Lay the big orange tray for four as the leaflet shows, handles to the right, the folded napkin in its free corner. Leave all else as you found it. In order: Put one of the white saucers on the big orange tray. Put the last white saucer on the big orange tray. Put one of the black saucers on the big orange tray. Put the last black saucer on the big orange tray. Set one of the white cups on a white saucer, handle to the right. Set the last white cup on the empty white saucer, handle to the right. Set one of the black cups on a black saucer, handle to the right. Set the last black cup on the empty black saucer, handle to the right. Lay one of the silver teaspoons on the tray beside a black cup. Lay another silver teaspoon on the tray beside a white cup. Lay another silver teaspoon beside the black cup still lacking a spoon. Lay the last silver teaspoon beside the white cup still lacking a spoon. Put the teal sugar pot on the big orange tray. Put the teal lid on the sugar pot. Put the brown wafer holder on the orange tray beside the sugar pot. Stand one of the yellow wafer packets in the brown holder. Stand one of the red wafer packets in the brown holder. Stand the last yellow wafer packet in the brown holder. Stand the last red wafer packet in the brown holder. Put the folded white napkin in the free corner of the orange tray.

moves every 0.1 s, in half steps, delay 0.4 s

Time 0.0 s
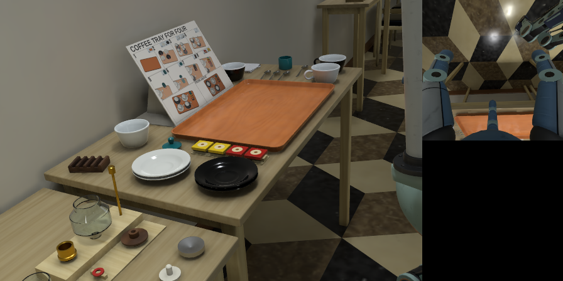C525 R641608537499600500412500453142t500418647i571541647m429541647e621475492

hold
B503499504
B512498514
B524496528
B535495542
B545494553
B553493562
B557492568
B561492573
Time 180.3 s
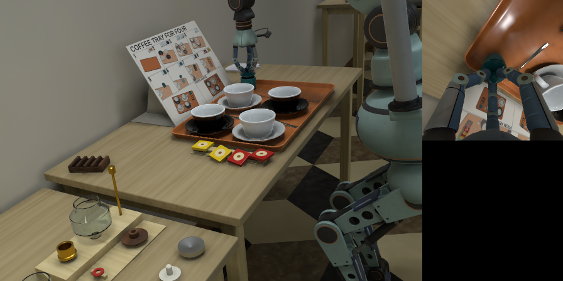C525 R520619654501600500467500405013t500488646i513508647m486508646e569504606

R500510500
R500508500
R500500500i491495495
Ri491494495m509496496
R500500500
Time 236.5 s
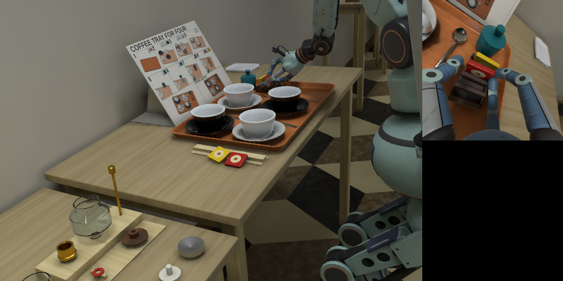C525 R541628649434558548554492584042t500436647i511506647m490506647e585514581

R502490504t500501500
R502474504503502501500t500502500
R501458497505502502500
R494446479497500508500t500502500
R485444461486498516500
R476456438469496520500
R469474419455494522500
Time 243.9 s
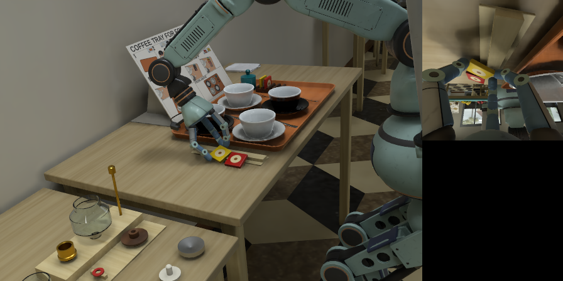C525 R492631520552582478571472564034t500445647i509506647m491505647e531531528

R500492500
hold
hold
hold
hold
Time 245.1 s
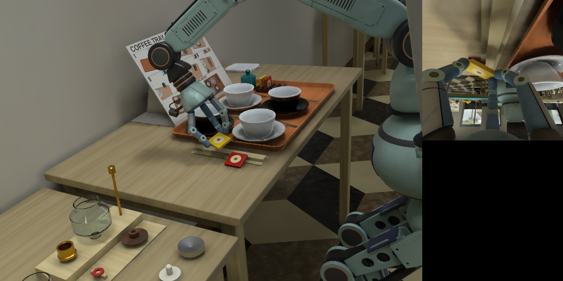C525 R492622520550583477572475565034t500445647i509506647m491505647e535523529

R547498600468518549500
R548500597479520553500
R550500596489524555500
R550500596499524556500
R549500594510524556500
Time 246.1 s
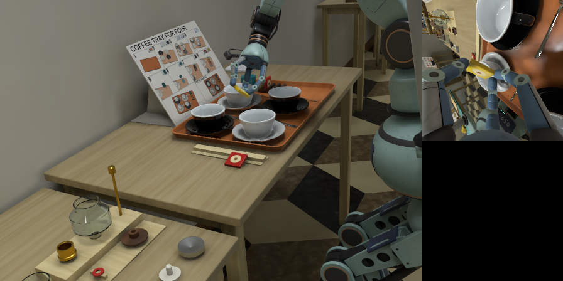C525 R514610570462568438562569537034t500445647i509506647m491505647e570504561

R542500591554516524500
R542498591557514516500
R541498591561512510500
R538500591562510503500
R538502591561510497500
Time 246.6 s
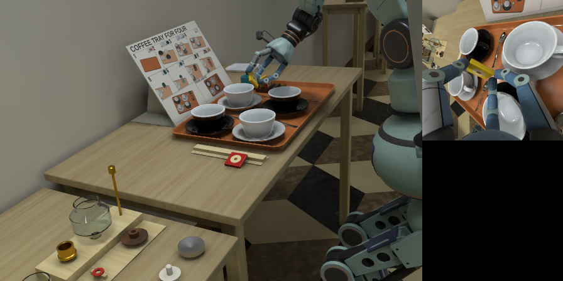C525 R526610597427563473544573553034t500445647i509505647m491505647e583500565

R538504591560508490500
R537510589556506483500
R534522586550504480500
R528534575543502479500
R518542549525502483500
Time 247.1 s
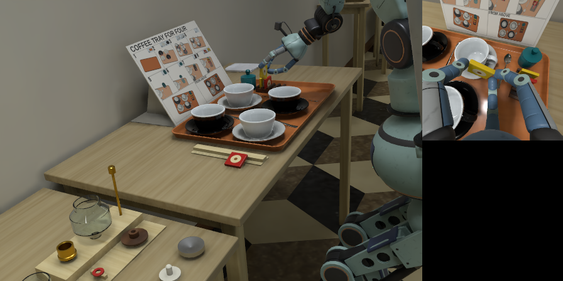C525 R537610624422560518547538580034t500445647i509505647m491505647e589499567

R506542521
R498526505501500497500
hold
R497500499
hold
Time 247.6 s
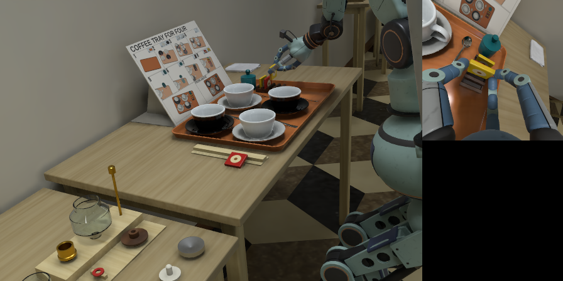C525 R547617645433560544552496585034t500445647i509505647m491505647e589505574

hold
R498502501497502504500
R497506499495506509500
R497508499495506509500
R499510498
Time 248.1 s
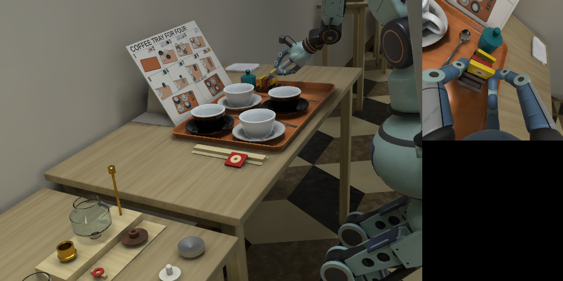C525 R547621646434560545552495585034t500445647i509505647m491505647e589507576

R500510500
R500510500
R500510500
R500510500
R500510500
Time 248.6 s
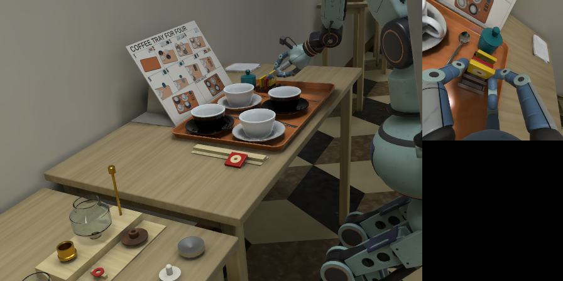C525 R547622646432558545555500583034t500445647i509505647m491505647e589509578

R500510500
R500510500
R500510500
R500510500
R500510500
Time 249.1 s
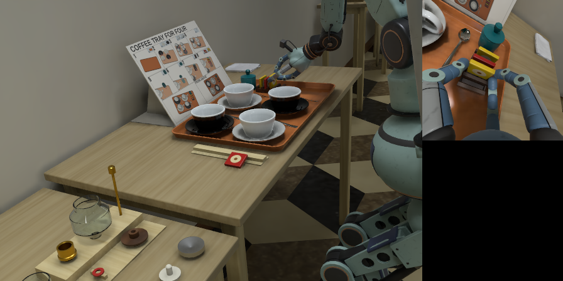C525 R547625646432558545555499583034t500445647i509505647m491505647e588511580

R500510500
R500510500
R500508500
Ri500499500
R500498500m497500501
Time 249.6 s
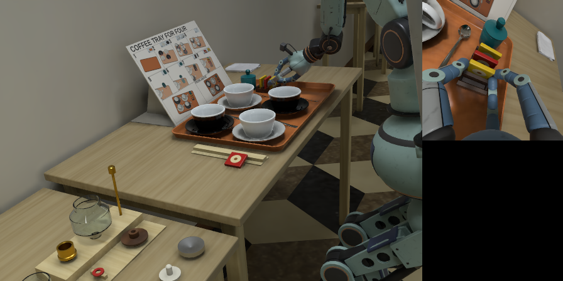C525 R547628646432558545555499583034t500445647i509505647m491505647e588513582

Ri499499500m495500502
Ri499498500m495500502
Ri499497500
Ri499496499
hold
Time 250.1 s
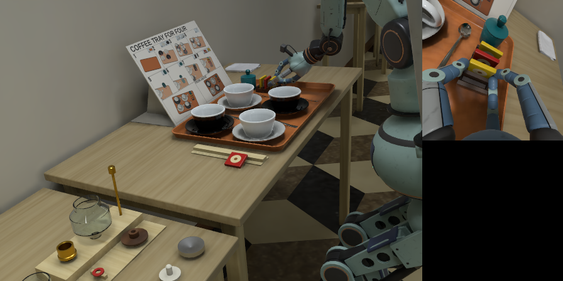C525 R547629646432558545555499583033t500446647i509506647m492505646e588514582

Rt500494499i501499499m500501500
Ri502499500m499501500
R498502501t500494499
Rt500498500i501499500
Rm497501501
R500500500t500501501i499499499
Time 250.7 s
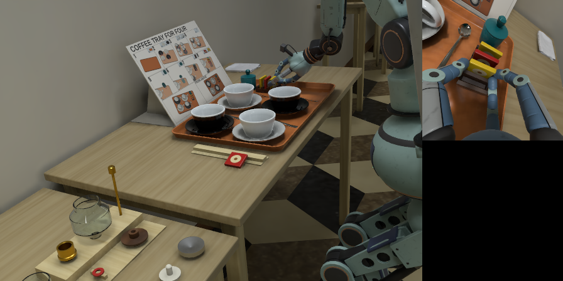C525 R547629646432558545555499583034t500445647i508505647m492505647e588513582

Ri497500499m497500501
Rt500500501i496500499m498499501
Ri496500499
Ri498500500m499499501
Ri501500500m499499501
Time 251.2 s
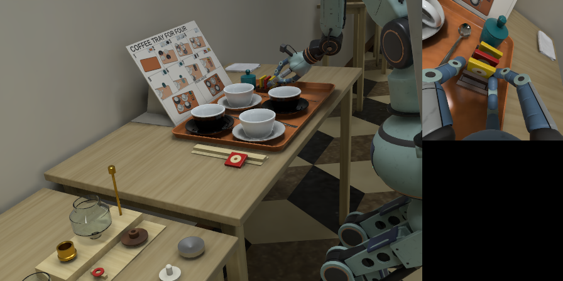C525 R547629646432558545555499583038t500440646i510505647m492505646e588513582

Rm498499501
hold
Rm497500501
R500500500m496500501
R502496504
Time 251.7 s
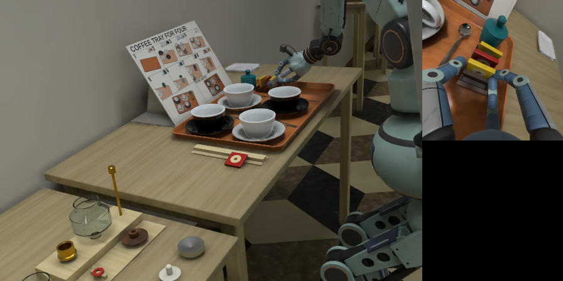C525 R547629646432558545555499583036t500439647i507505646m492504646e588513582

R502484504501500502500
R501464502505502502500m498501501
R496448488504498500500m501501500
R488440466500492500500m502501499
R478446442495484498500
R466462414486476494500
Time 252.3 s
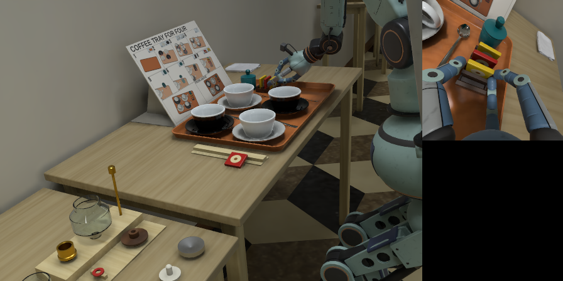C525 R547627646432558545555499583038t500439647i508505646m489504647e588513582

R461478399481472489500
R461488394480470487500
R459494391480466486500
R457496390483464484500
R458496392487464482500
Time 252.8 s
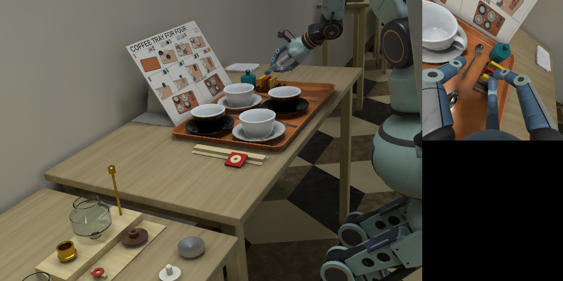C525 R542614633429560536546501589037t500440647i508505646m491505646e589501569

R458496392488462481500
R458498392492460479500
R455498391496458478500
R455496391498456479500
R455496391502456481500
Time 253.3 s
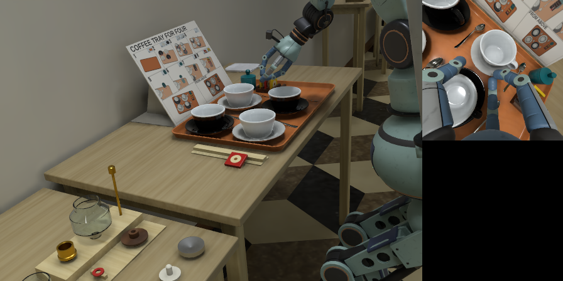C525 R531612603432573505518511598037t500440647i508505646m491505646e585493555

R455496391506454481500
R455496391509454482500
R456496388511454486500
R456496388513454489500
R454496389516454492500
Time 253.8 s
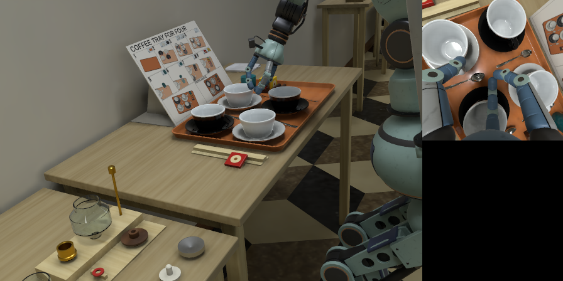C525 R519611572451585480482513597037t500440647i508505646m491505646e581489543

R454498389517454494500
R456502388518454496500
R459510389517456498500
R460526397515462499500
R465548410513468496500
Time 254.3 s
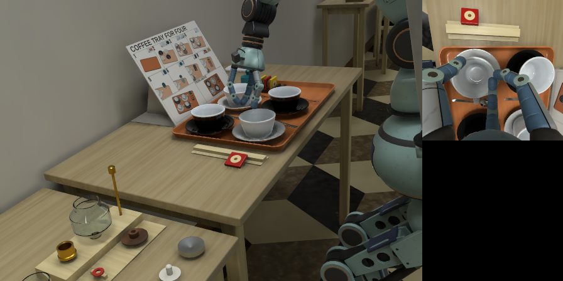C525 R508611541474593475444506582037t500440647i508505646m491505646e577488533

R475558436510478493500
R489554468504488494500
R497536490500496496500
R499516498
hold
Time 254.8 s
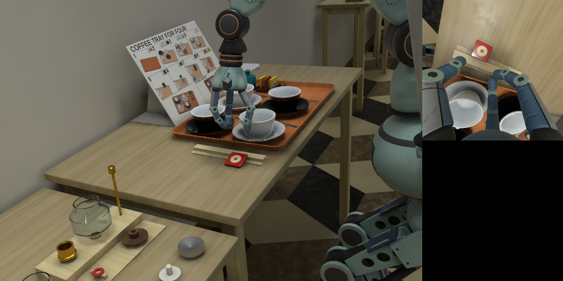C525 R497616513486598483417498556037t500440647i508505646m491505646e565493524

hold
hold
hold
R504514503
R505528506497500499500
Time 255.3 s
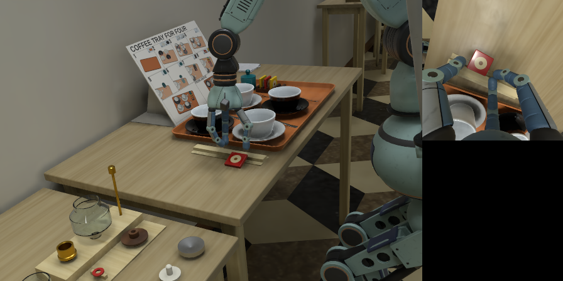C525 R495625508491598484414500551037t500440647i508505646m491505646e557498522

R504534504
R501532502
R500526500
R500520500
hold
R500504500
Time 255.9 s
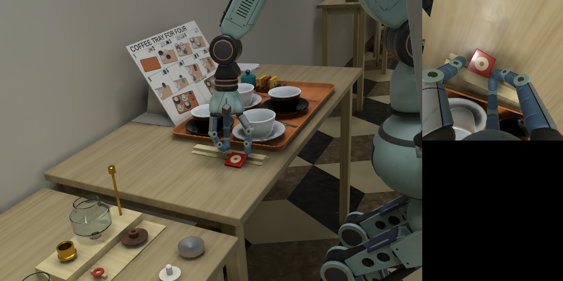C525 R496630509491598483414501551037t500440647i508505646m491505646e555500523

hold
hold
hold
R501502502
R501506502
R500506500
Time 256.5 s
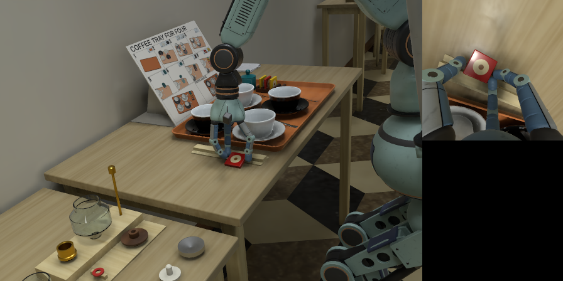C525 R496634509491598483414501551037t500440647i508505646m491505646e552502523

R500498500m500499500
R500498500m500499500
Rm500499500
Rm500500501
Rm499501501
hold
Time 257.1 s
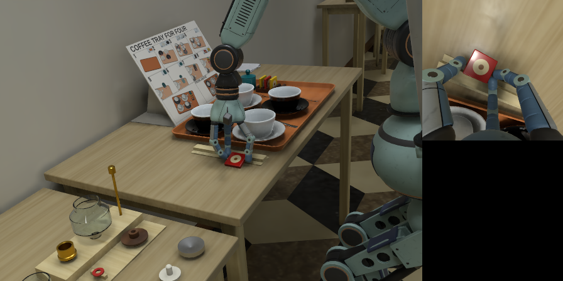C525 R496634509491598483414501551037t500440647i508505646m492505646e552503523

hold
Rt500507500
Rm499501501
Rt500507500m498502501
Rt500507500
Rt500507500m497500501
Rt500507500i501499501m498498500
Rt500508500i501498501m499497500
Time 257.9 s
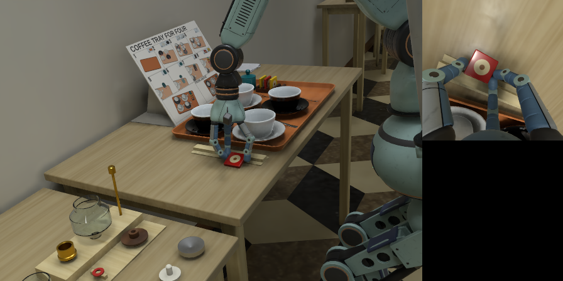C525 R496634509491598483414501551034t500444647i508505646m492506647e552503523

Ri501497500m500496499
Rm501496499
hold
hold
R500476500500502504500
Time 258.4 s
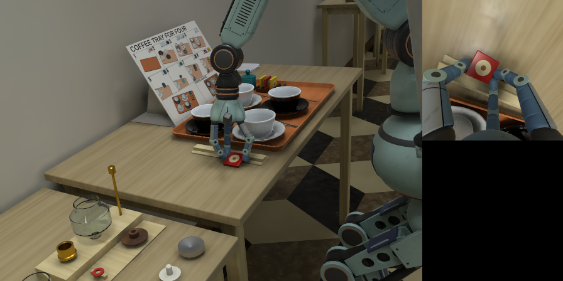C525 R496634509491598483414501551033t500448647i508506647m491507647e552503523

R502448504500504509500
R510422515496518511500
R515404535489536510500
R527410563481564503500
R534432583473586495500
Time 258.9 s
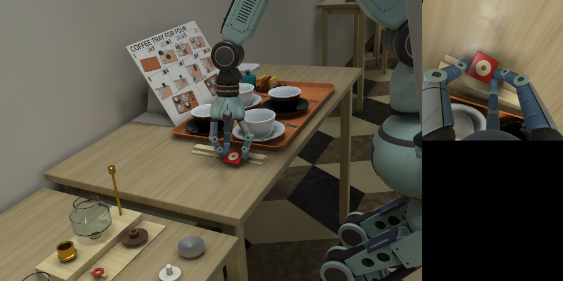C525 R496631510489598483415499552033t500448647i509506647m491507647e553501523

R532460578471584492500
R525484564475568490500
R521494556477560489500
R524496557478560491500
R526498556478560491500
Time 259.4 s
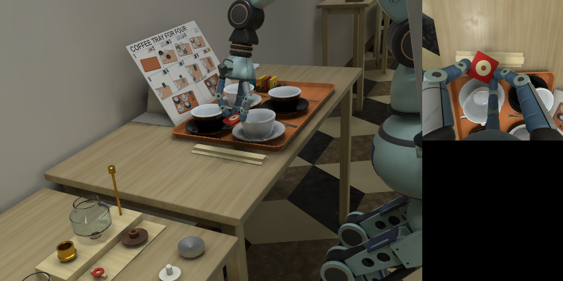C525 R502609524475594478454508588033t500449647i509506647m491507647e575488527

R526500556476562492500
R524502557474562493500
R524502557474562493500
R523502556475560495500
R524500553473558495500
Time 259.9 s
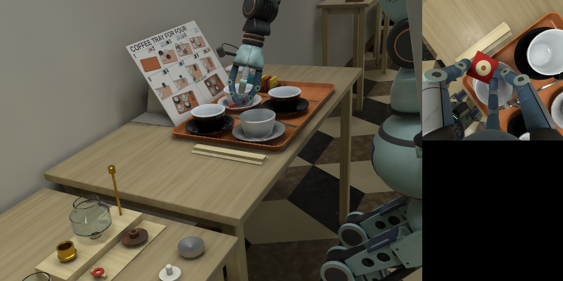C525 R508607540468591473512532594033t500449647i509506647m491507647e580486531

R526500556473560495500
R525502555474560497500
R523502556473558500500
R523500556473558500500
R525500555473558500500
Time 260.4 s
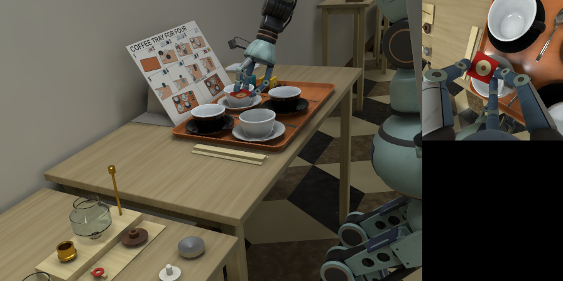C525 R515607556456585471561551560033t500449647i509506647m491507647e582487536

R524502553472556503500
R524502553473556504500
R523500556472556507500
R522502554472554507500
R524502553472554507500
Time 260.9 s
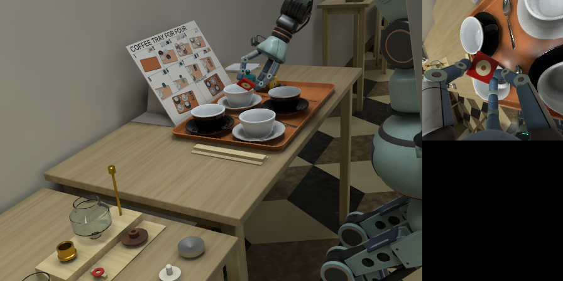C525 R521607571442578478580560504033t500449647i509506647m491507647e584488542

R524500553473552509500
R522500554474550511500
R522502554475548512500
R524502557473552513500
R531502576465566519500
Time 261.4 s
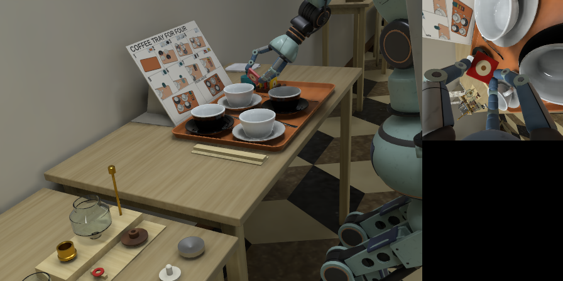C525 R527607587429570492563558448033t500449647i509506647m491507647e586490549

R539504597458582528500
R543512606457586535500
R543522606460580536500
R538544595464568531500
R529560573469554524500
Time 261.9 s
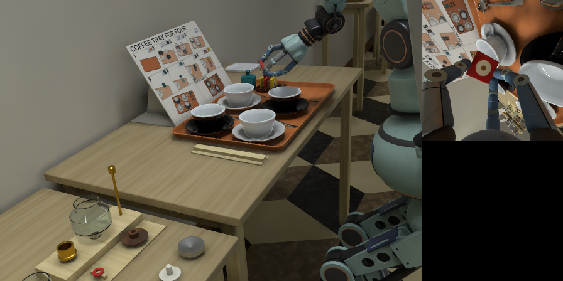C525 R535607606420558515514542410033t500449647i509506647m491507647e588493557

R517562543478534515500
R506550517489512505500
R499530503496502500500
hold
hold
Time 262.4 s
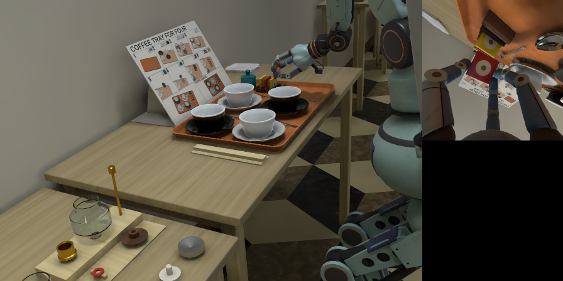C525 R545618632425547547449504414033t500449647i509506647m491507647e588504574

hold
R500500500
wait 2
R501502502499500498500
R502506504497498495500
R504508503496496493500
R503508501
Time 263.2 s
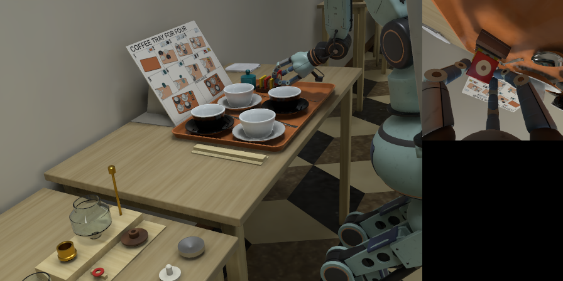C525 R545623633426548547447501415033t500449647i509506647m491507647e587510579

R501510502
R500510500
R500510500
R500510500
R500510500
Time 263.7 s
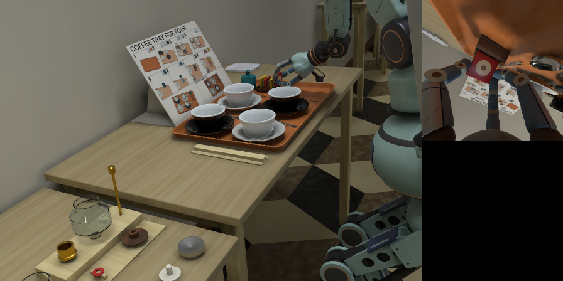C525 R546625633427552545448501414033t500449647i509506647m491507647e588510579

R500510500
R500510500
R500510500
R500510500
R500512500t500507500i502499501
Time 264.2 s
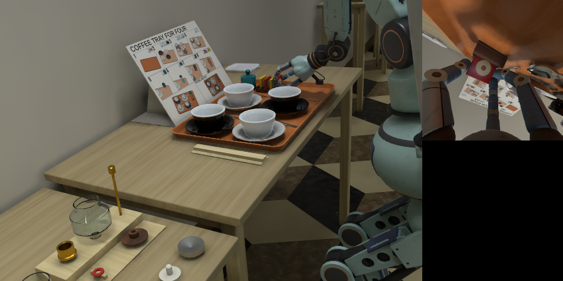C525 R546628633427552545448501414033t500449647i509506647m491507647e587512581

R498498501m501497499
R498494501m501499499
Rt500508499i504498501m501497499
hold
Ri501498500
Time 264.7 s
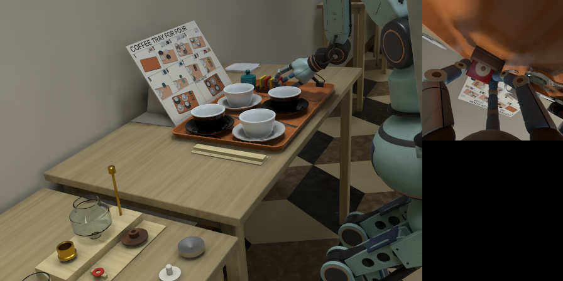C525 R546630633427552545448501414031t500449647i504506645m490507648e587514582

hold
Rt500494500i502501500m499498499
hold
Rt500494500
Rt500494499
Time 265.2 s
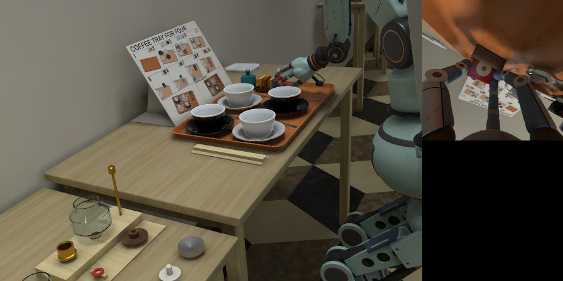C525 R546629633427552545448501414032t500450647i507507647m491508648e587513582

Rt500494500i503501501
Rt500494499i504501501
Ri504501502
Rt500497500
Rt500499500
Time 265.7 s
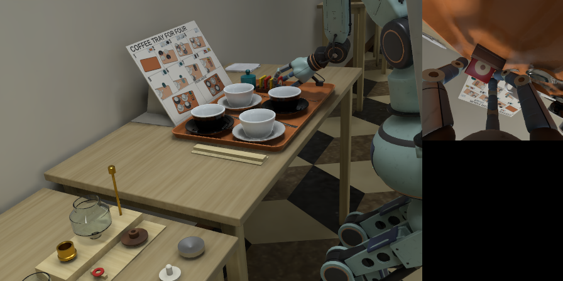C525 R546629633427552545448501414037t500442647i507507646m490506647e587513582

Ri504501502
Rt500499500
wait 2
R499498498t500499500
R497492495
R496474497t500499500
R498454501t500499500i501500500
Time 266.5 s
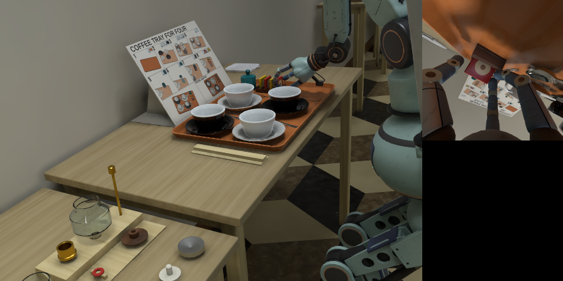C525 R546629633427552545448501414042t500436647i508507646m490506647e587513582

R502428499t500498500i499499499
R504412498
R511428495t500498500i499499499
R516460492
R513482494
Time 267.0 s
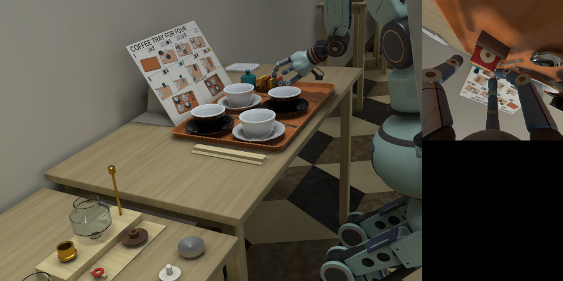C525 R545621633427552545448501414045t500434647i511508648m490506647e587509578

Rt500499500i500499500
hold
hold
B500499500
B501497500
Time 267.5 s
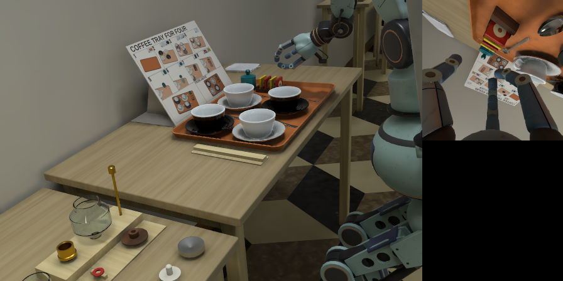C525 R548608631427552545448501414045t500432647i510506647m490506647e591497566

B502493500
B504489500
B505485500
B506482500
B507479500
B508476500
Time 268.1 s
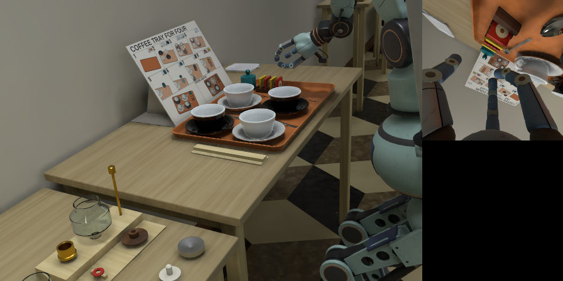C525 R548608633427552545448501414045t500432647i510506647m490506647e592497567

B509473500
B510470500
B510468500
B510467500
B511465499
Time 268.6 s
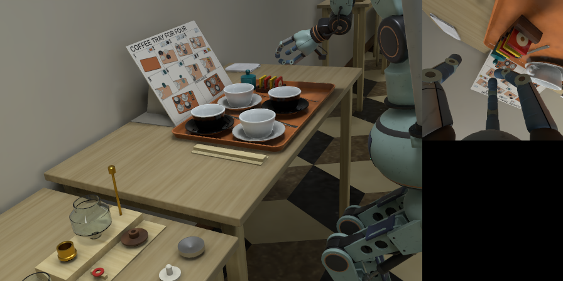C525 R551608645427552545448501414045t500432647i510506647m490506647e594497578

B512464499
B513462500
B513462500
B512462500
B512462500
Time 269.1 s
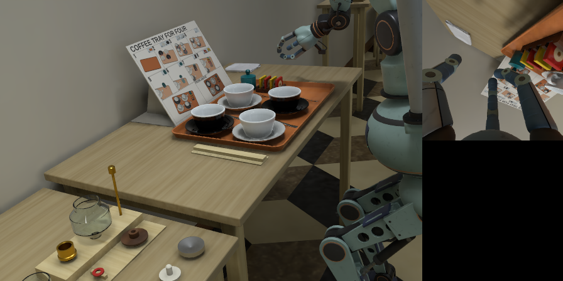C525 R554608661427552545448501414045t500432647i510506647m490506647e597497597

B512462500
B512463500
B512465500
R500500500 B511467500
B510468500
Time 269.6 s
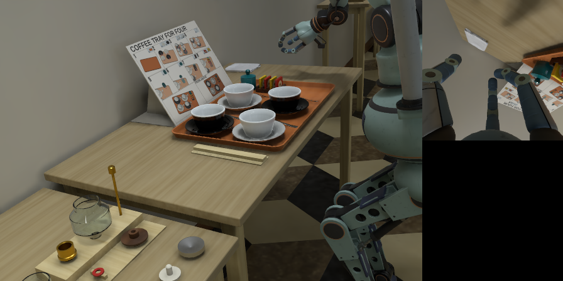C525 R559608686427552545448501414045t500432647i510506647m490506647e602497618

B510470500
B509473500
B508476500
B507479499
B506482499
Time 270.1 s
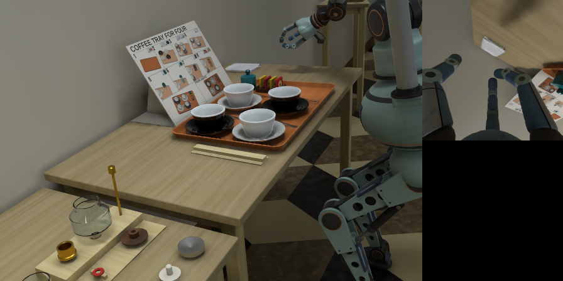C525 R563608705427552545448501414045t500432647i510506647m490506647e605498638

B505485500
B504489500
B502493500
B501496500
hold
